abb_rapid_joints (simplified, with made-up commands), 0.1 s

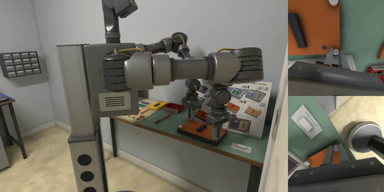R joints 92 12 -111 95 -70 0 59, 507 -101 847, 0 0 -100, -92 -40 0, 19. L joints 104 11 -131 108 -50 2 -151, 471 128 846, 0 0 -100, -43 90 0, 18. Torso joints 723. Base. Camera 83 -805 1299, 11 95 -30, 99 -13 -4
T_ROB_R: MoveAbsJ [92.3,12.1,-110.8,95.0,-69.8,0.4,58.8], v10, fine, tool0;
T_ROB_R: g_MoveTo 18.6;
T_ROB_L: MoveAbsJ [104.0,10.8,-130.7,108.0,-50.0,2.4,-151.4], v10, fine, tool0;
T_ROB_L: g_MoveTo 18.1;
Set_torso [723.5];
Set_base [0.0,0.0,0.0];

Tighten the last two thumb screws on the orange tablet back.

T_ROB_R: MoveAbsJ [92.4,12.3,-110.7,95.1,-69.6,0.4,89.8], v10, fine, tool0;
T_ROB_R: g_MoveTo 0.5;
T_ROB_L: MoveAbsJ [104.1,10.8,-130.7,108.1,-49.9,2.4,-151.3], v10, fine, tool0;
T_ROB_L: g_MoveTo 0.0;
Set_torso [722.6];
